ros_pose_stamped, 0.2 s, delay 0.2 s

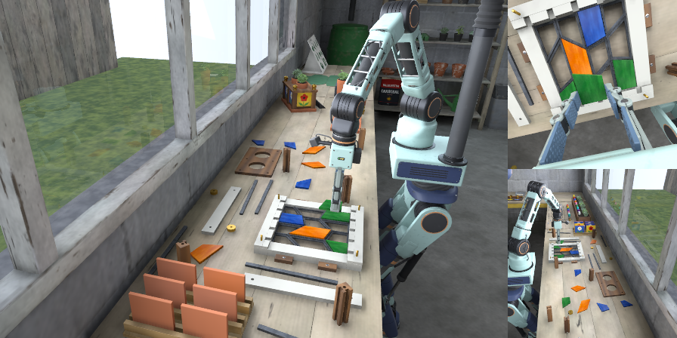R 274 428 131, 1 0 -100, 0 -100 0, 51. Base. Camera 257 1455 708, 23 -87 -43, -97 -26 1
pose: {position: {x: 0.2743, y: 0.4278, z: 0.1312}, orientation: {x: 1.000, y: 0.002, z: 0.004, w: 0.001}}
gripper: {position: 0.0506}
base: {forward: 0.0000, left: 0.0000, turn_left: 0.000}

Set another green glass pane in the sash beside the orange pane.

pose: {position: {x: 0.2456, y: 0.4481, z: 0.0730}, orientation: {x: 1.000, y: 0.003, z: 0.002, w: -0.001}}
gripper: {position: 0.0458}
